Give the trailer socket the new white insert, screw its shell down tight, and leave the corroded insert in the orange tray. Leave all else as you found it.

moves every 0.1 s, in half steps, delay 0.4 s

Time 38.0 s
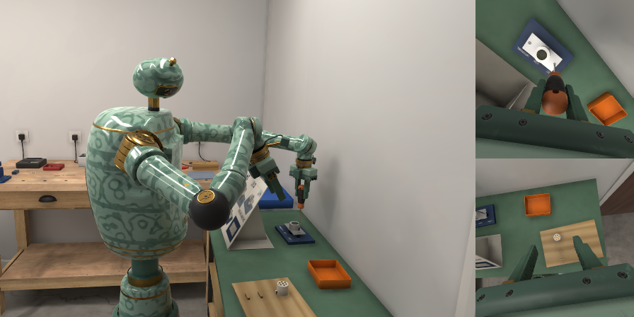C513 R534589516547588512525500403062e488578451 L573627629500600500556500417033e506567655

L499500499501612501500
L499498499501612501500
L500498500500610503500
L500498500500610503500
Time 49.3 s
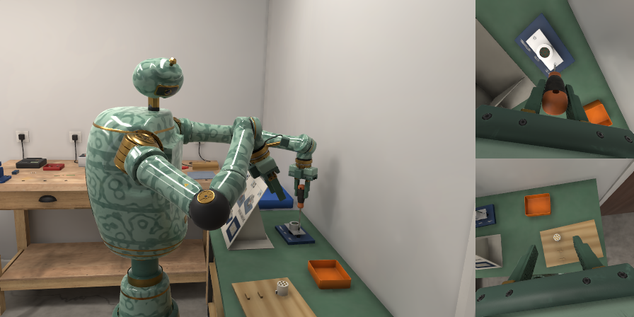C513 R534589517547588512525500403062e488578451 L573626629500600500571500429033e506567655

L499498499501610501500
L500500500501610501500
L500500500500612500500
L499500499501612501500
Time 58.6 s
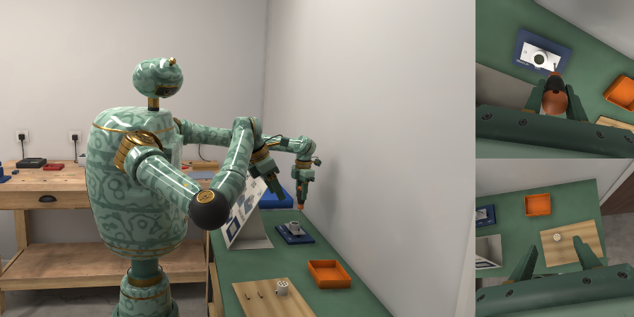C513 R534589516547588512525500403062e488578451 L573628629501600500546499411033e506571655

L499498501501396499500
L500498503501436499500
L500498503501478499500
hold
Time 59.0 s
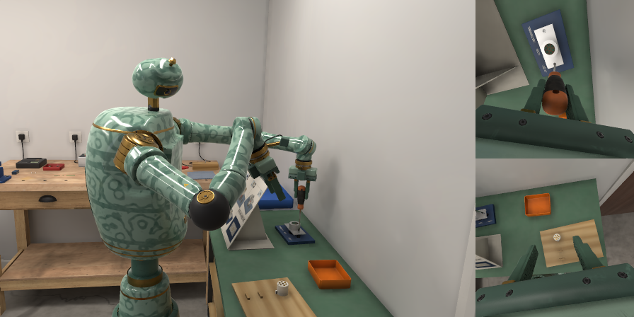C513 R534589516547588512525500403062e488578451 L573628629500600500598500478033e506568655

hold
L499488501
L499478501
L497468503501512501500
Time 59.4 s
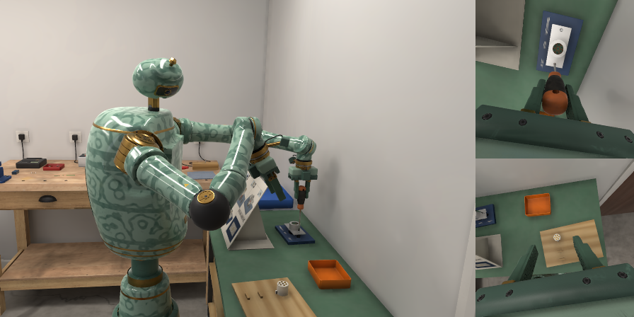C513 R534589516547588512525500403062e488578451 L573628629500600500598500518033e506567655

L497464503500526503500
L499472507500552500500
L497484511500576500500
L495494514500592503500
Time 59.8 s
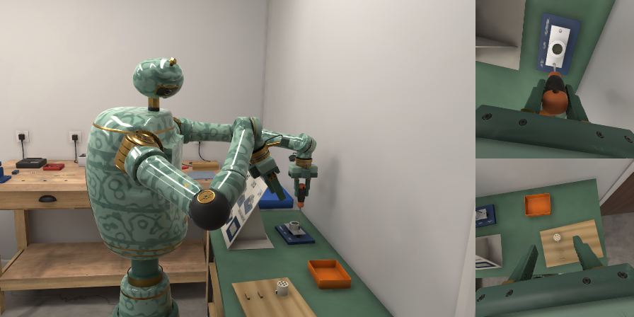C513 R534589517547588512525500403062e488578451 L572625629501600501599499517033e506565656

L496498516500602503500
L496500516501604501500
L496498516501604501500
L495500517500604503500
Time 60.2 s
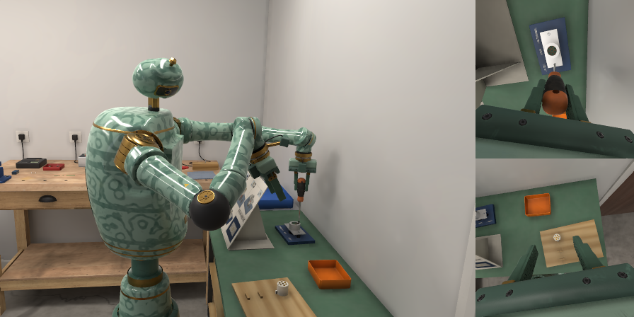C513 R534589517547588512525500403062e488578451 L572619631501600500596499471033e506564657

L495500517500604503500
L496500516501606501500
L495498514501606501500
L495498514501604501500
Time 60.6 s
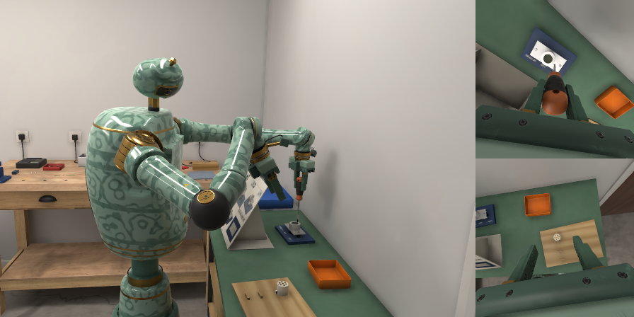C513 R534589516547588512525500403062e488578451 L571619635500600500546500411033e504567659

L496500516501606501500
L498500517499606501500
L496500516500604503500
L496498516501604501500
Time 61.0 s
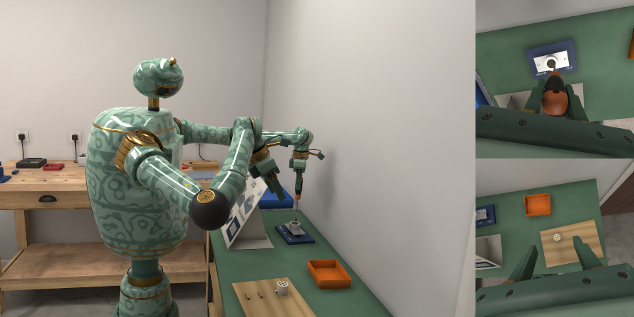C513 R534589516547588512525500403062e488578451 L570620638500600500467500406033e503570661

L495500514500604500500
L495500517500606500500
L496500516501606501500
L496498516501606501500
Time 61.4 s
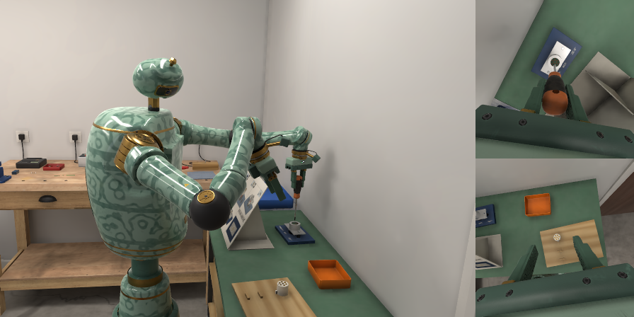C513 R534589517547588512525500403062e488578451 L570620642500600500409500459033e502573662

L496498516500604500500
L496500516500604500500
L496500516500604500500
L496500516501606501500
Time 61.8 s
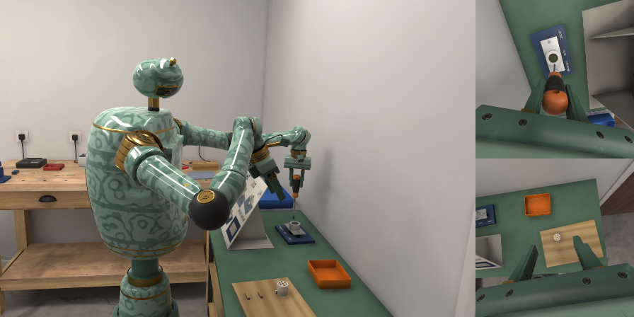C513 R534589517547588512525500403062e488578451 L569620645500600500407500538033e501576663

L496498516501606501500
L495498514500600500500
L495500514500590500500
L497500511501568501500
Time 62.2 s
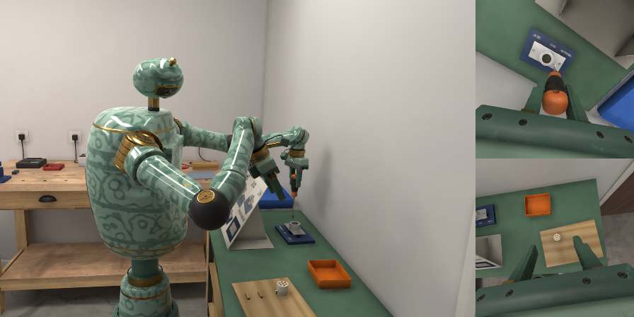C513 R534589517547588512525500403062e488578451 L568620649500600500463500593033e500579664

L499500507501546501500
L499498501500522500500
L499498499500506500500
hold
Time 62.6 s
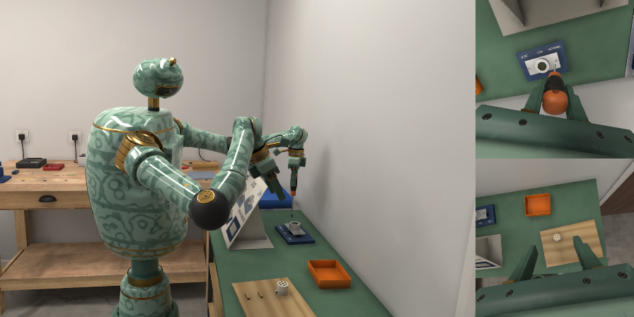C513 R534589517547588512525500403062e488578451 L568620652501600500528500596033e499581664

hold
hold
hold
hold
L497496500
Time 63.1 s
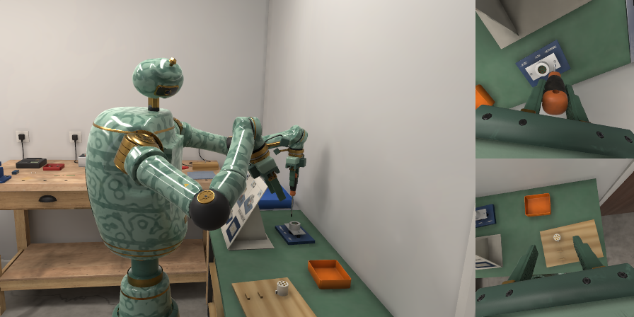C513 R534589517547588512525500403062e488578451 L567620653500600501548499588033e499582664

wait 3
L500506500499512501500
L500514500499524501500
L499524501499534499500
L499528501499540499500
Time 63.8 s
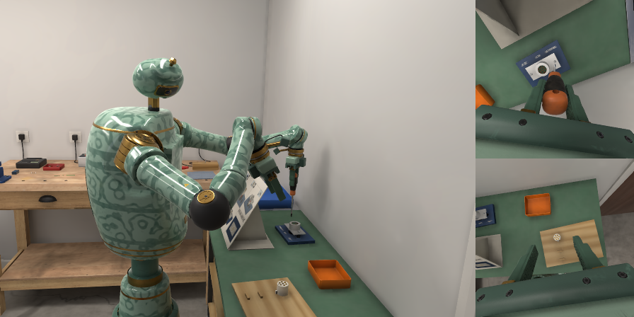C513 R534589517547588512525500403062e488578451 L567620653500600501547499588033e499582664

L499526501500530500500
L500520500500514500500
L499512501500504500500
L497506500500494500500
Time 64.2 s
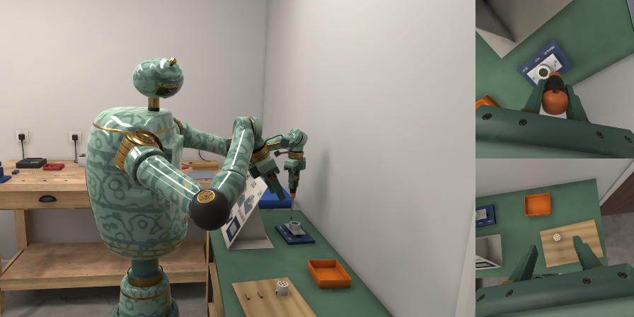C513 R534589516547588512525500403062e488578451 L567623653500600500561500579033e498584663

L499506499500458500500
L500508500500418500500
L499508501500400500500
L499508501500396500500
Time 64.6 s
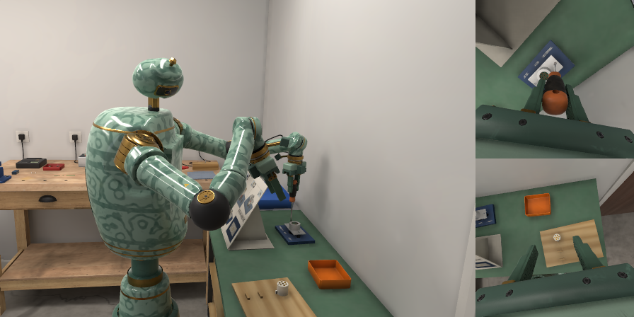C513 R534589516547588512525500403062e488578451 L567628653500600500572500570033e498586662

L499508501500396500500
L500506500500396500500
L499502499499396499500
L499502499499398499500
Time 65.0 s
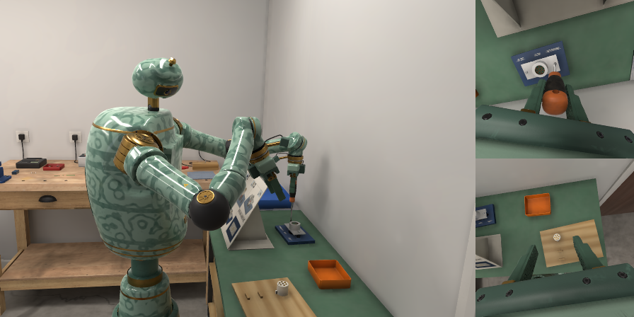C513 R534589516547588512525500403062e488578451 L567628653500600500519500598033e498585663

L500502500499398499500
L500502500497396500500
L500502500499396499500
L499502499499396499500
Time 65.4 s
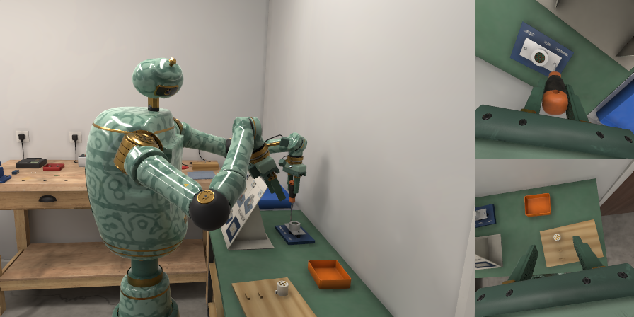C513 R534589516547588512525500403062e488578451 L567628653500600500444500583033e498584664

L499502499499398499500
L500502500497398500500
L500502500497396500500
L499502499500404500500
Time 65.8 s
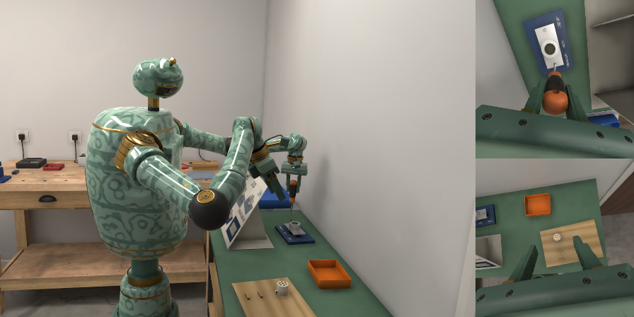C513 R534589516547588512525500403062e488578451 L567628653500600500402500518033e498583665

L499502499500440500500
hold
hold
hold
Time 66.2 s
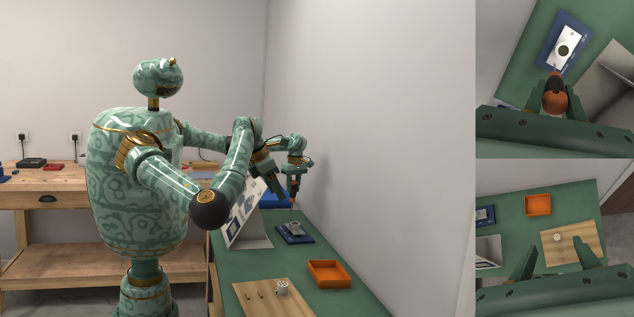C513 R534589517547588512525500403062e488578451 L567628654500600500412500452033e497581666

L500502500499452499500
L500502500499402499500
L500502500499388499500
L500502500499388499500
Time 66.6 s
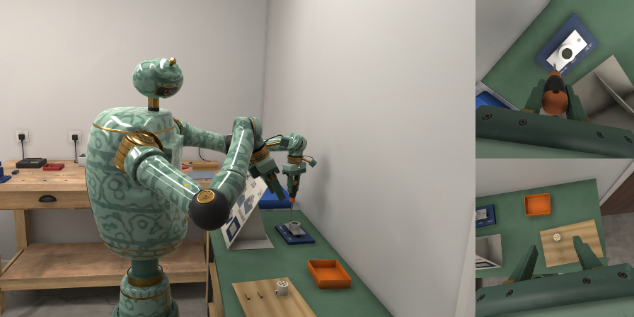C513 R534589516547588512525500403062e488578451 L567628653500600500428500431033e498580667

L500502500499386499500
L500502500499386499500
L500502500499384499500
L500502500499384499500
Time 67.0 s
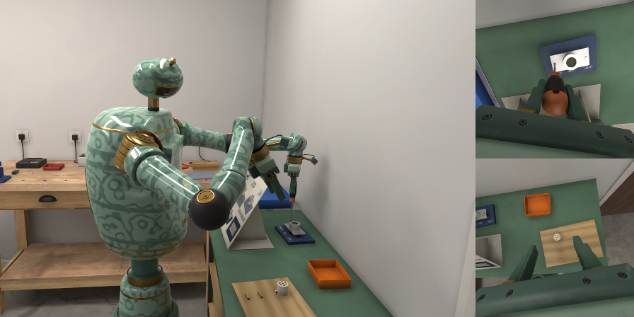C513 R534589516547588512525500403062e488578451 L567628653500600500487500401033e498579667

L500502500499386499500
L500502500500386497500
L500500500500386497500
L500496500499394499500
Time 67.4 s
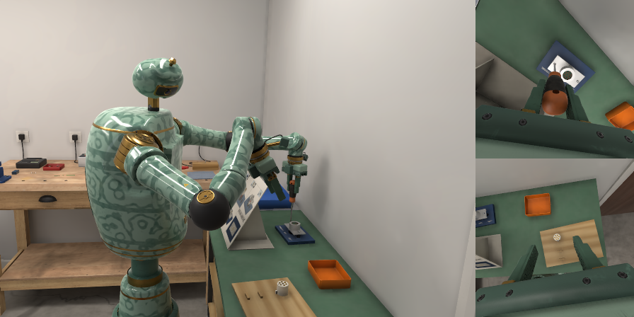C513 R534589516547588512525500403062e488578451 L567628653500600500560500420033e498577668

L500492500499434499500
L500488500500486497500
L500488500501544499500
L497494500501590501500
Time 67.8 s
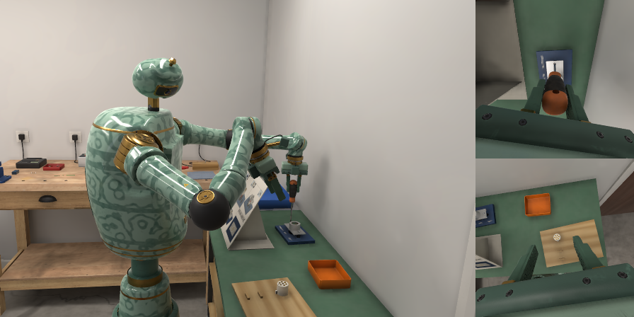C513 R534589516547588512525500403062e488578451 L567628653500600500600500494033e498575669

L497500500501608501500
L500500500499610501500
L500500500499610501500
L499498499500610500500
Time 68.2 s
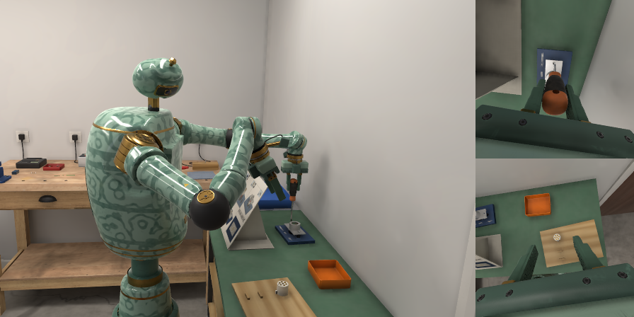C513 R534589516547588512525500403062e488578451 L567627653501600500600499508033e498574669

L497498500501612501500
L500500500501612501500
L500500500500612500500
L500498500500610500500
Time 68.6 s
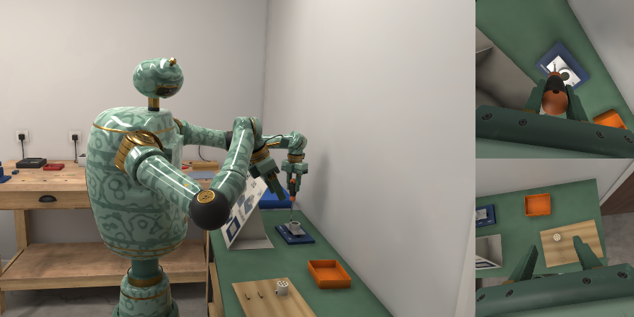C513 R534589517547588512525500403062e488578451 L567627653500600499565499424033e498576669

L499498501500610500500
L499498499500610500500
L499500499500612500500
L500500500503612500500
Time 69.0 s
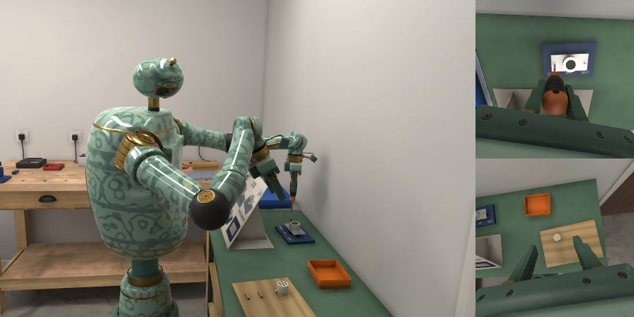C513 R534589516547588512525500403062e488578451 L567627653500600499484499401033e498578668

L500498500501610499500
L499498499500610500500
L499500499500612500500
L500500500500612500500
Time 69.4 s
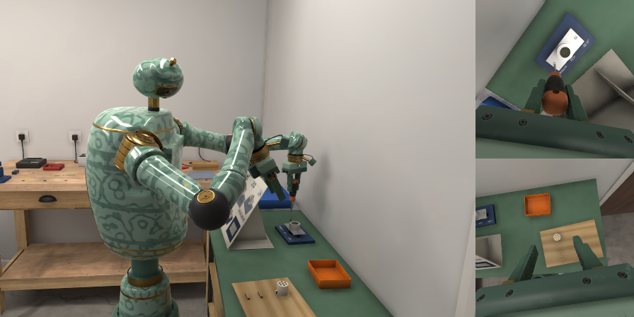C513 R534589517547588512525500403062e488578451 L567627654500600499415499447033e498580666

L500498500500612500500
L499498499500610500500
L499498499500610500500
L499500499500604500500
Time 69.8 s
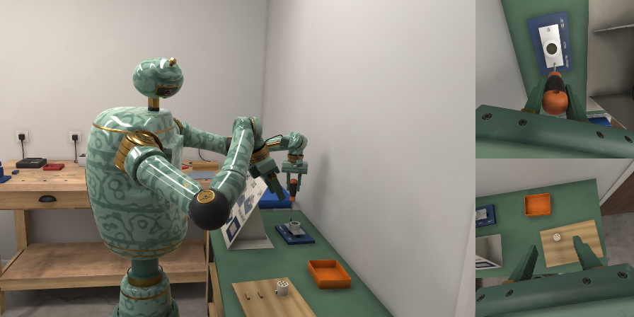C513 R534589517547588512525500403062e488578451 L567627653500600500402500519033e498582665

L499506499501564499500
L499510499501522499500
L499508501
hold
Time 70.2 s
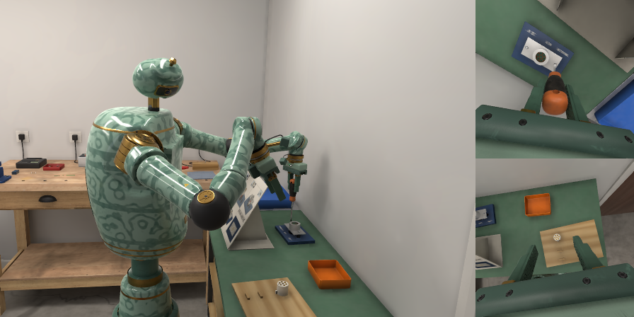C513 R534589517547588512525500403062e488578451 L568627653500600500459500591033e498584664

hold
L500502500499452501500
L500502500499404499500
L499502499499388499500
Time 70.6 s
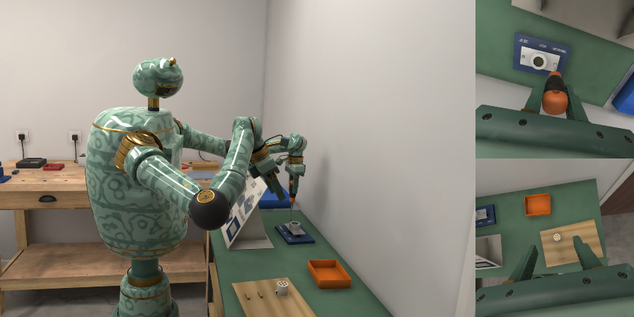C513 R534589517547588512525500403062e488578451 L567628653500600501477500597033e498585663

L499502499499388499500
L500502500499388499500
L500502500497388500500
L500502500499386499500
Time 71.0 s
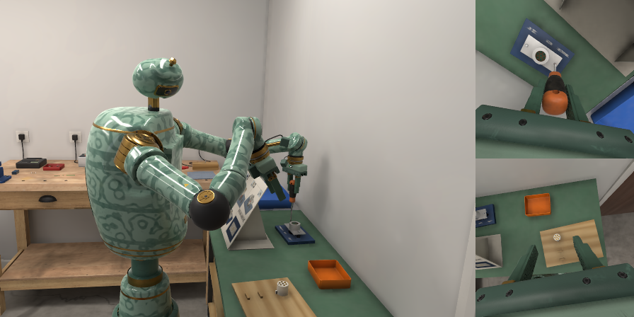C513 R534589516547588512525500403062e488578451 L567628653500600501436500577033e498584664

L500502500499386499500
L500502500499386499500
L500502500499388499500
L499502499499388499500
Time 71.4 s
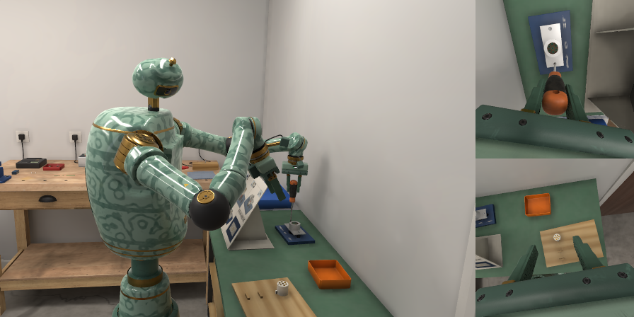C513 R534589516547588512525500403062e488578451 L567628654500600500400500504033e498583665

L500502500499386499500
L500502500499388499500
L500502500499388499500
L500502500499388499500
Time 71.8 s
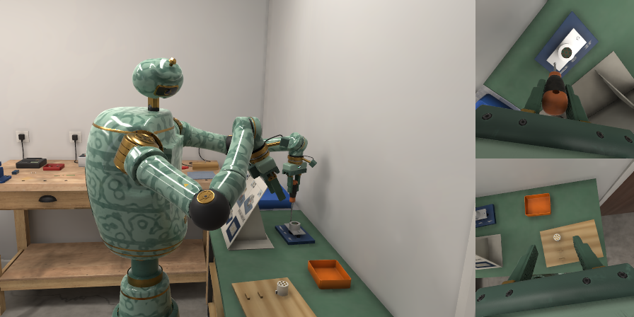C513 R534589516547588512525500403062e488578451 L567628654500600500431500427033e498581666

L500502500500388497500
L499502499500386497500
L500502500500388497500
L500502500499388499500
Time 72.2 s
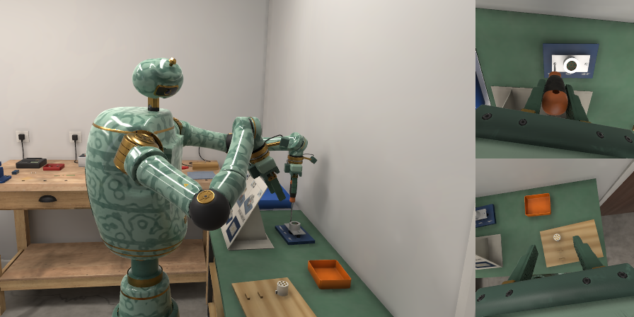C513 R534589516547588512525500403062e488578451 L567628654499600500499500400033e498579667

L500502500499386499500
L500500500500388497500
L500496500500396497500
L500492500500436497500
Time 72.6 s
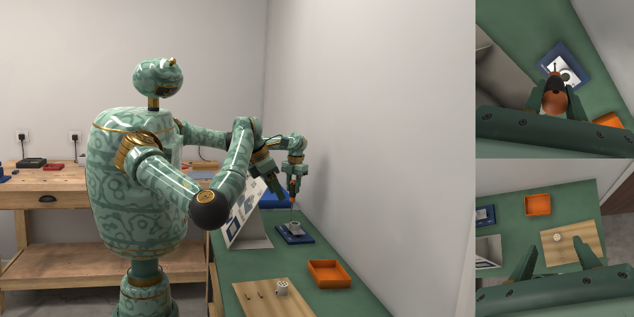C513 R534589516547588512525500403062e488578451 L567628653500600500581500442033e498577668

L500488500500486497500
L499490501500544500500
L499496501500590500500
L499500499500608500500
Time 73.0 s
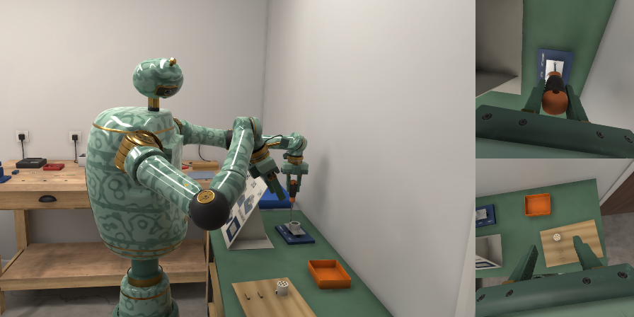C513 R534589516547588512525500403062e488578451 L567628653500600500599500510033e498575669

L499498501501610501500
L500498500501610501500
L499500499501612501500
L499500499500612500500
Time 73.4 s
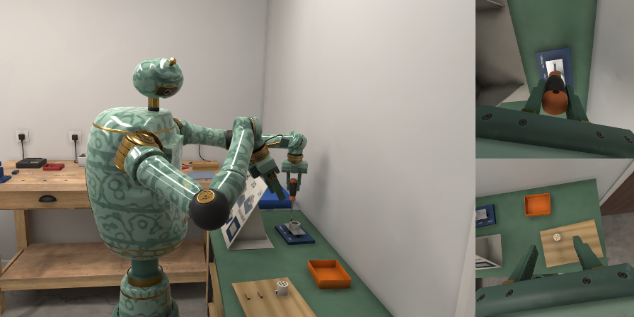C513 R534589516547588512525500403062e488578451 L567626653501600499599499484033e497575669

L499498501500612500500
L499498501501612501500
L500498500501612501500
L501498499500610500500
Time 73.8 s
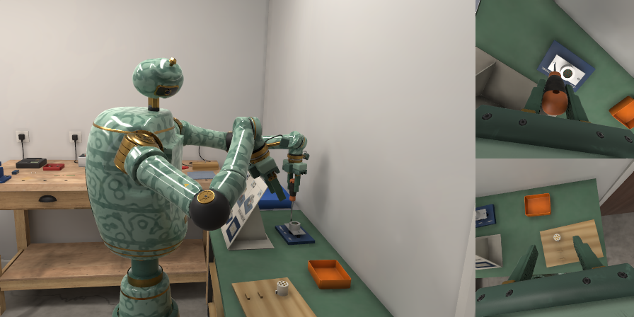C513 R534589516547588512525500403062e488578451 L567627653500600500544500410033e498577668

L499500499500610500500
L497500500501612501500
L500498500501612501500
L500498500500610500500
